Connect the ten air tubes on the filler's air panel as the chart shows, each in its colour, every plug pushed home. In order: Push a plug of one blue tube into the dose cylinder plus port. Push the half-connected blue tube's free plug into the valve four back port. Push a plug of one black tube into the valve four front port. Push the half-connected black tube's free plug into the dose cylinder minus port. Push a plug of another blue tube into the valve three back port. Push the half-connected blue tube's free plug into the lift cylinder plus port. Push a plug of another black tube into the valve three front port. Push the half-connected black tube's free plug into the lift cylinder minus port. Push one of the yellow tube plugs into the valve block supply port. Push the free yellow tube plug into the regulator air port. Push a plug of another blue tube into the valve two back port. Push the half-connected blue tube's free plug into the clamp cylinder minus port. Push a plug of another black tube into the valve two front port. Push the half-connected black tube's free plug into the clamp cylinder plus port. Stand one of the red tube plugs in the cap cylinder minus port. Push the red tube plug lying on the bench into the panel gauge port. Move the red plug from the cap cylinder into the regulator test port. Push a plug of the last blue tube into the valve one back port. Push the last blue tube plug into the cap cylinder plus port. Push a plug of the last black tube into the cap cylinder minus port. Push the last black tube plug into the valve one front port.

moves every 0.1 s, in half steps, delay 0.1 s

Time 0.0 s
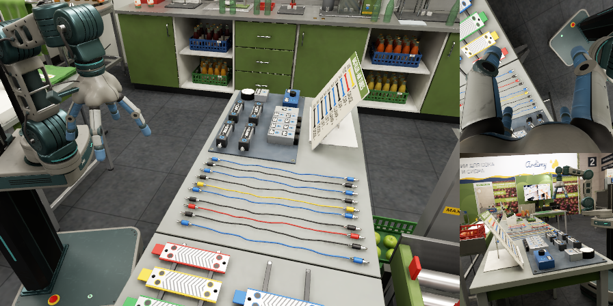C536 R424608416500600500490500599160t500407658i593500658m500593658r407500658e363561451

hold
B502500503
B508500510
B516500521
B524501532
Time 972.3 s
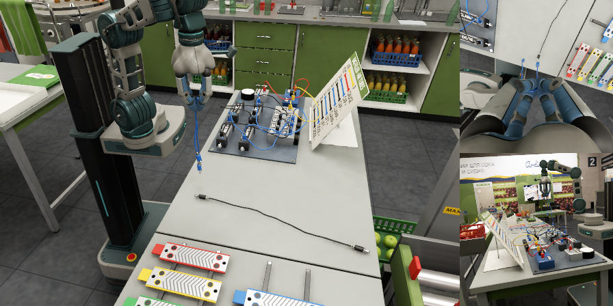C536 R477599439500600500434500425000t500491660i510500660m500510661r490500660e424561479

hold
hold
hold
hold
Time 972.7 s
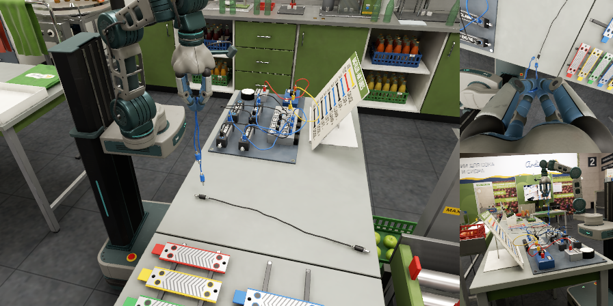C536 R477599439500600500434500425000t500491660i510500660m500510661r490500660e424561479

hold
hold
hold
hold
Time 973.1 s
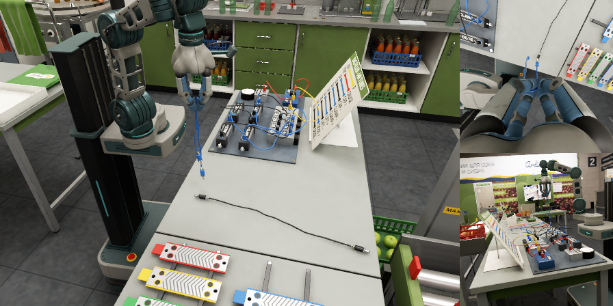C536 R477599439500600500434500425000t500491660i510500660m500510661r490500660e424561479

hold
hold
hold
hold
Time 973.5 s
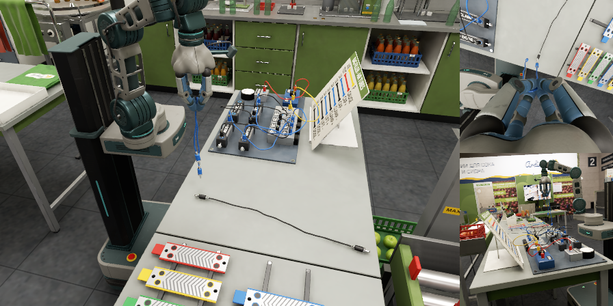C536 R477599439500600500434500425000t500491660i510500660m500510661r490500660e424561479

hold
hold
hold
hold
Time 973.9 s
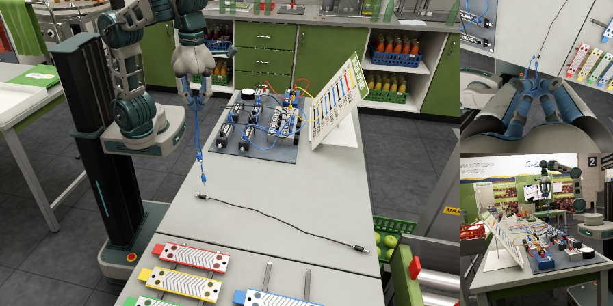C536 R477599439500600500434500425000t500491660i510500660m500510661r490500660e424561479

hold
hold
hold
hold
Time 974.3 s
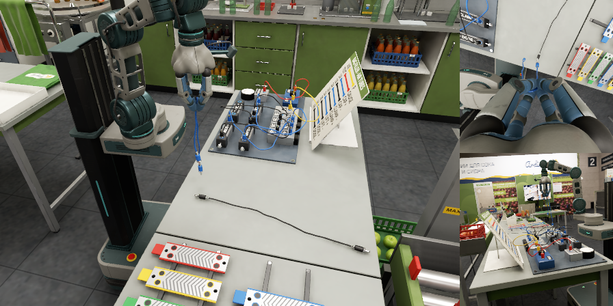C536 R477599439500600500434500425000t500491660i510500660m500510661r490500660e424561479

hold
hold
hold
hold
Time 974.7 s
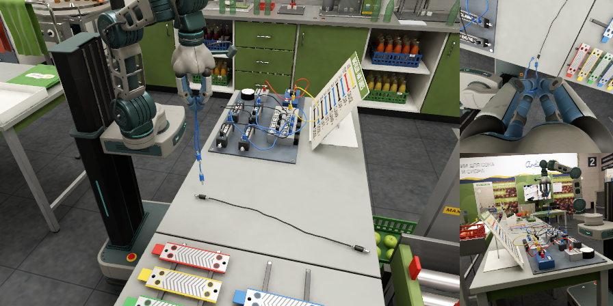C536 R477599439500600500434500425000t500491660i510500660m500510661r490500660e424561479

hold
hold
hold
hold
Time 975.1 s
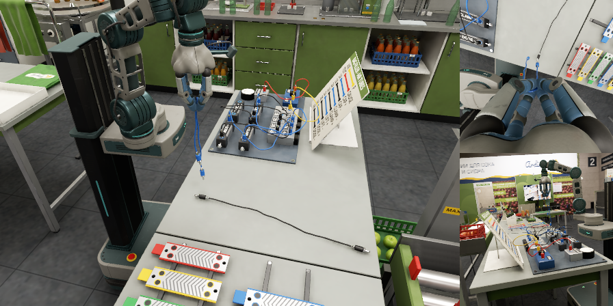C536 R477599439500600500434500425000t500491660i510500660m500510661r490500660e424561479

hold
hold
hold
hold
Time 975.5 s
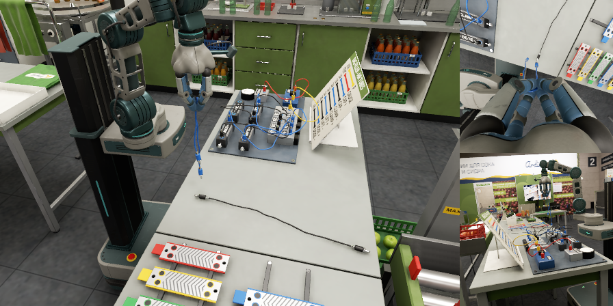C536 R477599439500600500434500425000t500491660i510500660m500510661r490500660e424561479

hold
hold
hold
hold
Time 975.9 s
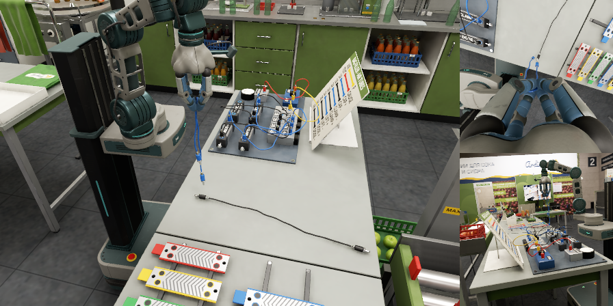C536 R477599439500600500434500425000t500491660i510500660m500510661r490500660e424561479

hold
hold
hold
hold
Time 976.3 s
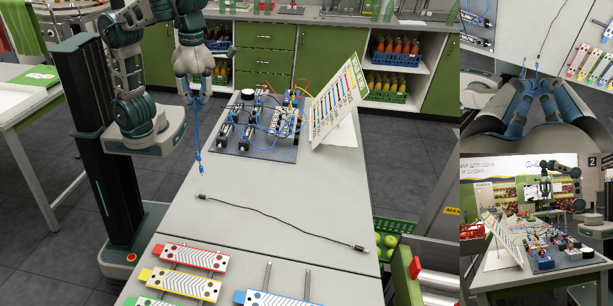C536 R477599439500600500434500425000t500491660i510500660m500510661r490500660e424561479

hold
hold
hold
hold
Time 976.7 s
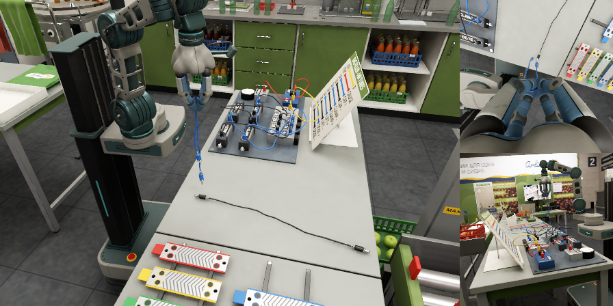C536 R477599439500600500434500425000t500491660i510500660m500510661r490500660e424561479

hold
hold
hold
hold
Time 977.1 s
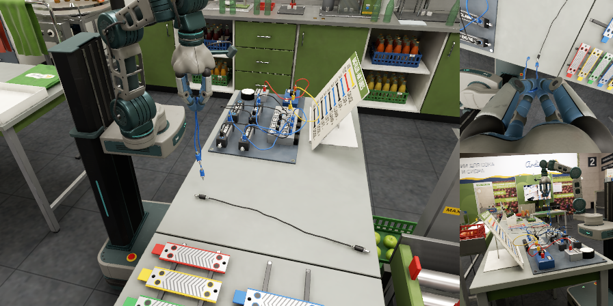C536 R477599439500600500434500425000t500491660i510500660m500510661r490500660e424561479

hold
hold
hold
hold
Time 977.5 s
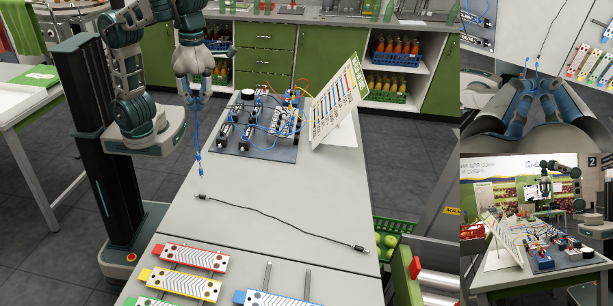C536 R477599439500600500434500425000t500491660i510500660m500510661r490500660e424561479

hold
hold
hold
hold
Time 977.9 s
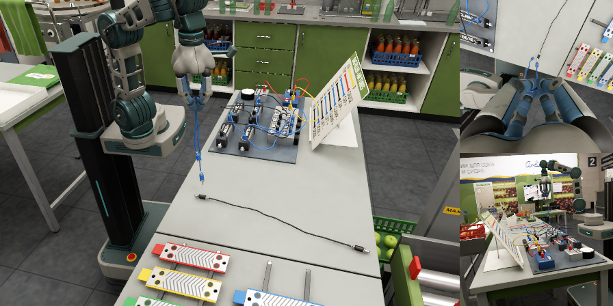C536 R477599439500600500434500425000t500491660i510500660m500510661r490500660e424561479

hold
hold
hold
hold
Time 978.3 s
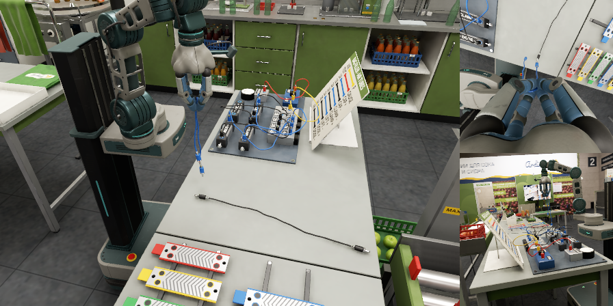C536 R477599439500600500434500425000t500491660i510500660m500510661r490500660e424561479

hold
hold
hold
hold
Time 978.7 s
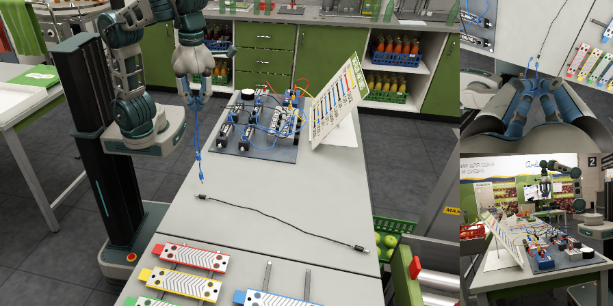C536 R477599439500600500434500425000t500491660i510500660m500510661r490500660e424561479

hold
hold
hold
hold
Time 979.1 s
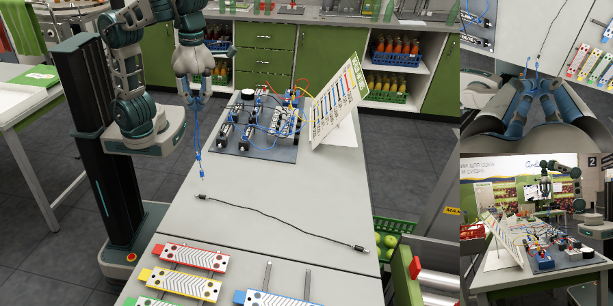C536 R477599439500600500434500425000t500491660i510500660m500510661r490500660e424561479

hold
hold
hold
hold
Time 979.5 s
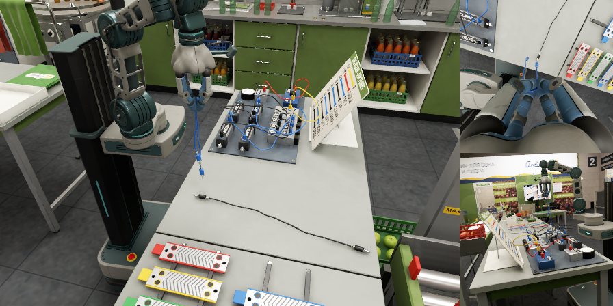C536 R477599439500600500434500425000t500491660i510500660m500510661r490500660e424561479

hold
hold
hold
hold
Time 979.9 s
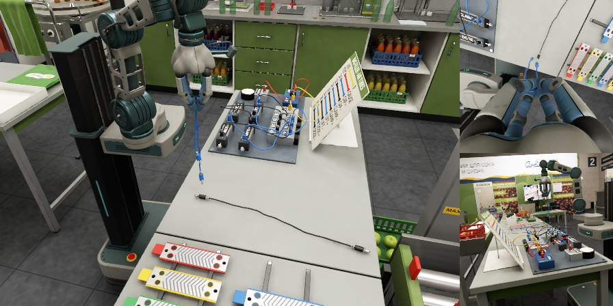C536 R477599439500600500434500425000t500491660i510500660m500510661r490500660e424561479

hold
hold
hold
hold
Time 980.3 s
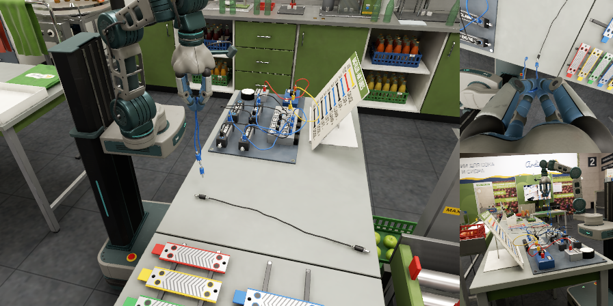C536 R477599439500600500434500425000t500491660i510500660m500510661r490500660e424561479

hold
hold
hold
hold
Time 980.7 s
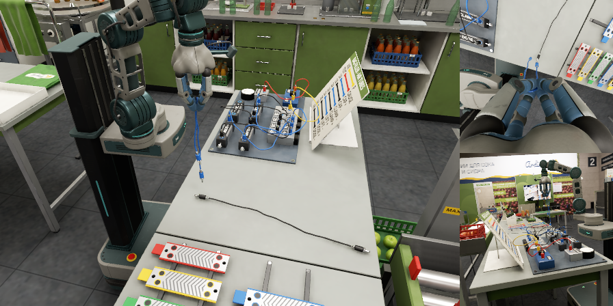C536 R477599439500600500434500425000t500491660i510500660m500510661r490500660e424561479

hold
hold
hold
hold
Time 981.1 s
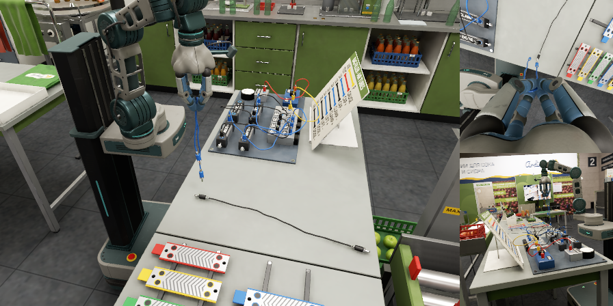C536 R477599439500600500434500425000t500491660i510500660m500510661r490500660e424561479

hold
hold
hold
hold
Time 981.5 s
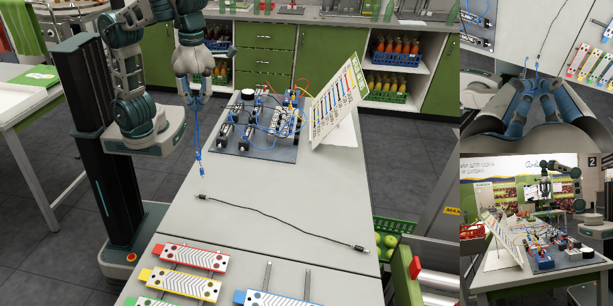C536 R477599439500600500434500425000t500491660i510500660m500510661r490500660e424561479

hold
hold
hold
hold
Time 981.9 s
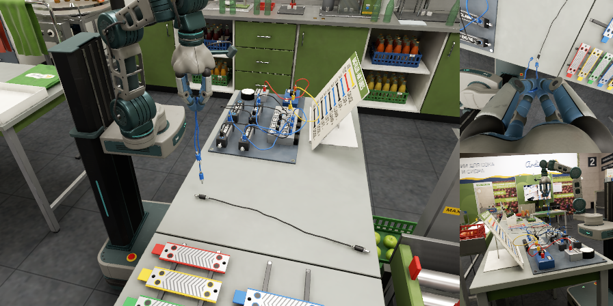C536 R477599439500600500434500425000t500491660i510500660m500510661r490500660e424561479

hold
hold
hold
hold
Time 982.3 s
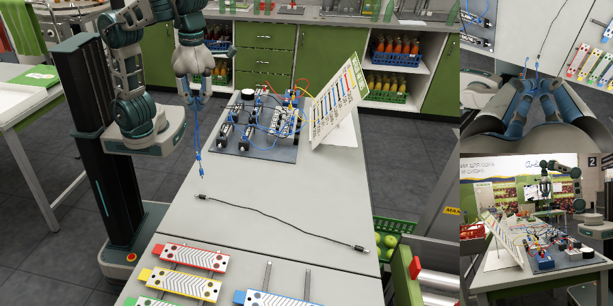C536 R477599439500600500434500425000t500491660i510500660m500510661r490500660e424561479

hold
hold
hold
hold
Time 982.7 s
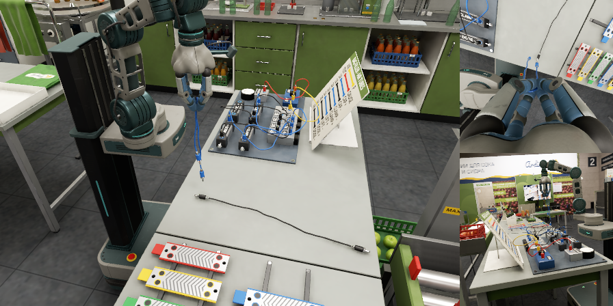C536 R477599439500600500434500425000t500491660i510500660m500510661r490500660e424561479

hold
hold
hold
hold
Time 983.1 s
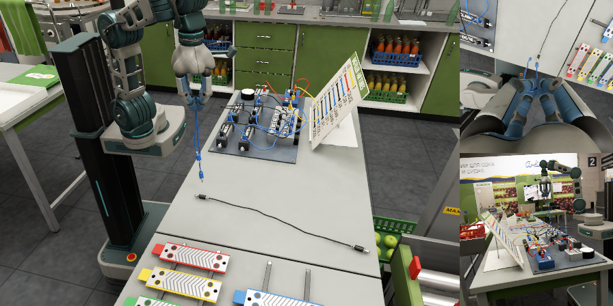C536 R477599439500600500434500425000t500491660i510500660m500510661r490500660e424561479

hold
hold
hold
hold
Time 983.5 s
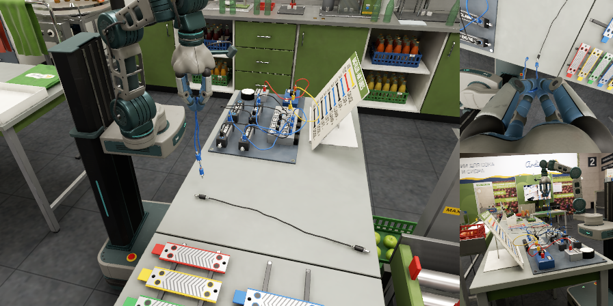C536 R477599439500600500434500425000t500491660i510500660m500510661r490500660e424561479

hold
hold
hold
hold
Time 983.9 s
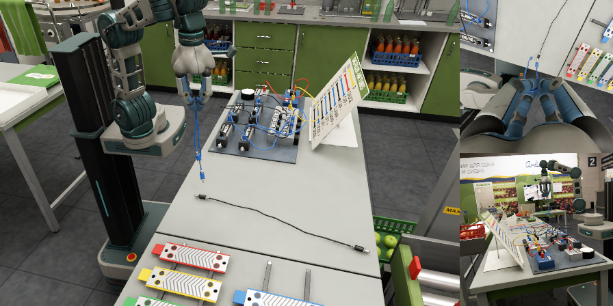C536 R477599439500600500434500425000t500491660i510500660m500510661r490500660e424561479

hold
hold
hold
hold
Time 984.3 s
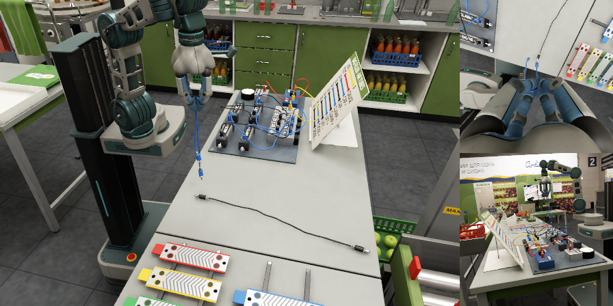C536 R477599439500600500434500425000t500491660i510500660m500510661r490500660e424561479

hold
hold
hold
hold
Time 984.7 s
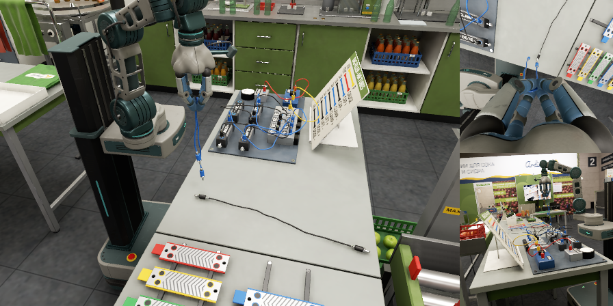C536 R477599439500600500434500425000t500491660i510500660m500510661r490500660e424561479

hold
hold
hold
hold
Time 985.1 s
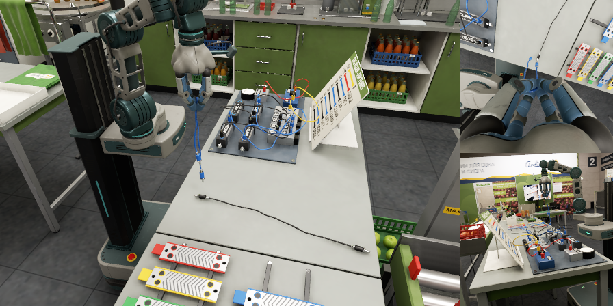C536 R477599439500600500434500425000t500491660i510500660m500510661r490500660e424561479

hold
hold
hold
hold
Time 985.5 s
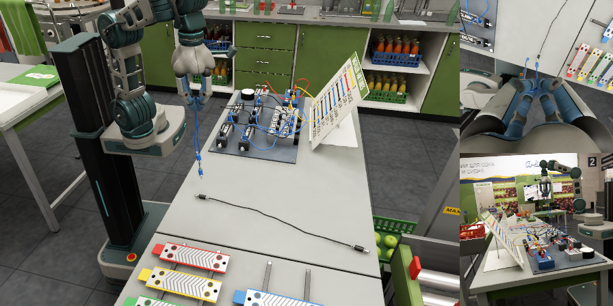C536 R477599439500600500434500425000t500491660i510500660m500510661r490500660e424561479

hold
hold
hold
hold
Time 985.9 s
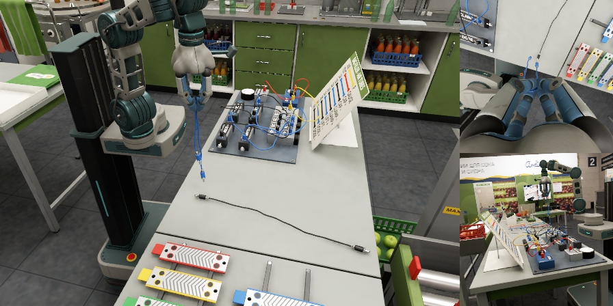C536 R477599439500600500434500425000t500491660i510500660m500510661r490500660e424561479

hold
hold
hold
hold
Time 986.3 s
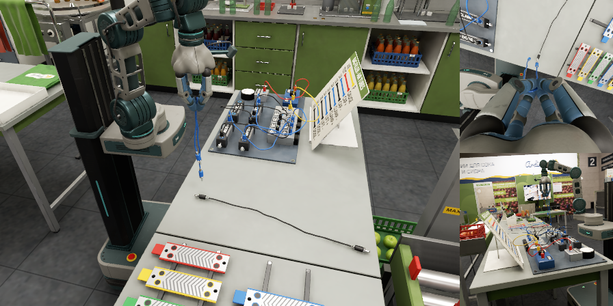C536 R477599439500600500434500425000t500491660i510500660m500510661r490500660e424561479

hold
hold
hold
hold
